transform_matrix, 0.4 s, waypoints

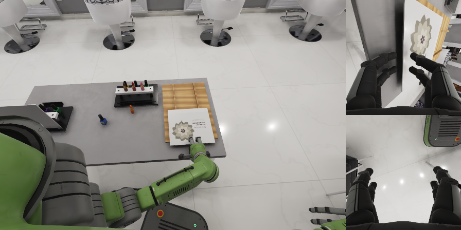R 269 -527 149, 0 0 -100, -1 100 0, 126, tips 18 -74 147, 18 74 147, -18 74 147, -18 -74 147. L 463 14 38, 65 26 -71, 67 25 70, 28, tips 18 22 147, 18 -22 146, -18 -22 147, -18 22 147. Base. Head 16 56. Camera 100 18 837, 53 16 -83, 28 -96 0
right matrix: -1.000 -0.009 0.000 0.269 -0.009 1.000 -0.003 -0.527 0.000 -0.003 -1.000 0.149; gripper: 0.126; thumb: 0.018 -0.074 0.147; index: 0.018 0.074 0.147; middle: -0.018 0.074 0.147; ring: -0.018 -0.074 0.147
left matrix: -0.357 0.666 0.655 0.463 0.934 0.249 0.255 0.014 0.007 0.703 -0.711 0.038; gripper: 0.028; thumb: 0.018 0.022 0.147; index: 0.018 -0.022 0.146; middle: -0.018 -0.022 0.147; ring: -0.018 0.022 0.147
base: 0.000 0.000 0.000
head: 0.285 0.981

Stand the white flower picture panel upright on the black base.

right matrix: -1.000 -0.009 0.000 0.269 -0.009 1.000 -0.003 -0.527 0.001 -0.003 -1.000 0.149
left matrix: -0.358 0.667 0.653 0.463 0.934 0.253 0.254 0.015 0.005 0.701 -0.713 0.032; index: 0.018 -0.022 0.147
